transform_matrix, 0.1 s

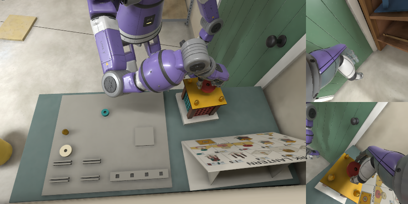R 447 60 1023, 1 1 -100, 20 98 2, 51, tips 15 13 125, 24 78 126, 6 79 125, -10 43 56. L 168 302 471, -5 -6 -100, -64 -77 8, 40, tips 15 -19 124, 21 -74 125, 4 -74 125, -12 -75 122. Base. Camera 682 -299 1572, -41 22 -89, 43 90 2
right matrix: -0.979 0.202 0.014 0.447 0.202 0.979 0.014 0.060 -0.010 0.017 -1.000 1.023; gripper: 0.051; thumb: 0.015 0.013 0.125; index: 0.024 0.078 0.126; middle: 0.006 0.079 0.125; ring: -0.010 0.043 0.056
left matrix: 0.770 -0.636 -0.055 0.168 -0.638 -0.768 -0.062 0.302 -0.003 0.082 -0.997 0.471; gripper: 0.040; thumb: 0.015 -0.019 0.124; index: 0.021 -0.074 0.125; middle: 0.004 -0.074 0.125; ring: -0.012 -0.075 0.122
base: 0.000 0.000 0.000

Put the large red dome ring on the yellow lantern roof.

right matrix: -0.979 0.202 0.014 0.447 0.202 0.979 0.014 0.060 -0.011 0.016 -1.000 1.017; gripper: 0.036; thumb: 0.016 0.025 0.124; index: 0.023 0.073 0.125; middle: 0.006 0.073 0.124
left middle: 0.004 -0.075 0.125
